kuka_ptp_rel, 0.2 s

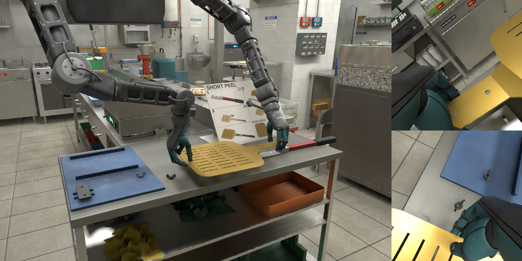R joints 25 -3 -93 75 27 -81 -166, 230 150 59, 17 53 -83, -25 -79 -56, 6, tips 15 47 122, 24 69 125, 6 69 125, -10 43 55. L joints -32 68 -22 85 5 3 57, 287 520 53, 0 0 -100, -99 17 0, 36, tips 15 -21 124, 24 -73 126, 7 -71 125, -10 -41 64. Torso joints 668. Base. Camera 1094 -365 484, -81 51 -30, 53 85 -1

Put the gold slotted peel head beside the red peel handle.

R: PTP_REL {A1 0.68, A2 -1.26, A3 0.23, A4 -2.07, A5 0.74, A6 0.59, A7 -1.83}
R: GRIP(0.0)
R: SET_thumb({thumb_x 1.2, thumb_y -0.1, thumb_z 0.2})
L: PTP_REL {A1 -0.46, A2 -0.13, A3 0.67, A4 -0.79, A5 0.57, A6 0.32, A7 0.39}
L: GRIP(32.9)
